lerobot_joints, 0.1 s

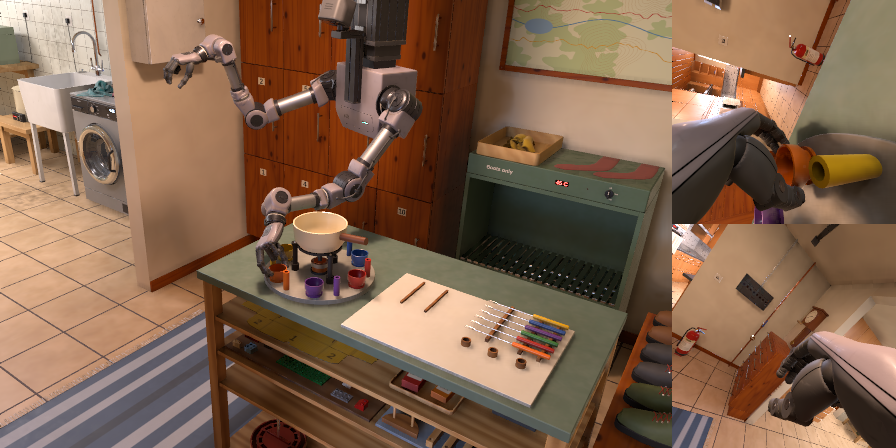R joints 60 26 100 28 -95 0, 644 -405 500, 46 -2 -89, 89 9 45, 30, tips 15 25 125, 22 69 125, 5 70 125, -11 40 66, -27 38 59. L joints 35 -3 57 -44 -65 14, 644 363 57, -15 54 -83, -96 -26 1, 57, tips 15 -9 125, 24 -81 125, 5 -81 126, -12 -43 56, -28 -40 51. Torso joints 731. Base. Camera 1432 1767 931, -53 -74 -41, -82 57 3
{"right_j1.pos": 60.0, "right_j2.pos": 26.0, "right_j3.pos": 100.0, "right_j4.pos": 28.1, "right_j5.pos": -94.8, "right_j6.pos": -0.2, "right_grip.pos": 31, "right_thumb_x.pos": 15.0, "right_thumb_y.pos": 24.6, "right_thumb_z.pos": 124.8, "right_index_x.pos": 22.5, "right_index_y.pos": 69.3, "right_index_z.pos": 125.4, "right_middle_x.pos": 5.0, "right_middle_y.pos": 69.5, "right_middle_z.pos": 125.4, "right_ring_x.pos": -11.3, "right_ring_y.pos": 40.1, "right_ring_z.pos": 66.1, "right_little_x.pos": -27.1, "right_little_y.pos": 37.7, "right_little_z.pos": 59.3, "left_j1.pos": 34.7, "left_j2.pos": -2.9, "left_j3.pos": 56.9, "left_j4.pos": -43.7, "left_j5.pos": -65.0, "left_j6.pos": 14.1, "left_grip.pos": 59, "left_thumb_x.pos": 14.9, "left_thumb_y.pos": -9.3, "left_thumb_z.pos": 124.6, "left_index_x.pos": 23.6, "left_index_y.pos": -80.8, "left_index_z.pos": 125.4, "left_middle_x.pos": 5.0, "left_middle_y.pos": -81.1, "left_middle_z.pos": 125.5, "left_ring_x.pos": -11.8, "left_ring_y.pos": -42.9, "left_ring_z.pos": 55.6, "left_little_x.pos": -27.7, "left_little_y.pos": -40.1, "left_little_z.pos": 50.9, "t1.pos": 731.2, "forward.pos": 0.0, "left.pos": 0.0, "turn_left.pos": 0.0}

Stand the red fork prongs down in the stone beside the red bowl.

{"right_j1.pos": 60.0, "right_j2.pos": 26.0, "right_j3.pos": 100.0, "right_j4.pos": 28.1, "right_j5.pos": -94.8, "right_j6.pos": -0.2, "right_grip.pos": 31, "right_thumb_x.pos": 15.1, "right_thumb_y.pos": 24.5, "right_thumb_z.pos": 124.7, "right_index_x.pos": 22.1, "right_index_y.pos": 69.4, "right_index_z.pos": 125.3, "right_middle_x.pos": 5.0, "right_middle_y.pos": 69.6, "right_middle_z.pos": 125.4, "right_ring_x.pos": -11.6, "right_ring_y.pos": 40.6, "right_ring_z.pos": 65.6, "right_little_x.pos": -27.1, "right_little_y.pos": 37.6, "right_little_z.pos": 59.0, "left_j1.pos": 34.8, "left_j2.pos": -2.9, "left_j3.pos": 56.9, "left_j4.pos": -43.7, "left_j5.pos": -65.0, "left_j6.pos": 14.1, "left_grip.pos": 67, "left_thumb_x.pos": 14.9, "left_thumb_y.pos": -6.3, "left_thumb_z.pos": 124.6, "left_index_x.pos": 24.4, "left_index_y.pos": -85.5, "left_index_z.pos": 125.3, "left_middle_x.pos": 5.0, "left_middle_y.pos": -85.9, "left_middle_z.pos": 125.5, "left_ring_x.pos": -11.8, "left_ring_y.pos": -39.9, "left_ring_z.pos": 61.6, "left_little_x.pos": -27.7, "left_little_y.pos": -39.1, "left_little_z.pos": 54.9, "t1.pos": 731.2, "forward.pos": 0.0, "left.pos": 0.1, "turn_left.pos": 0.0}
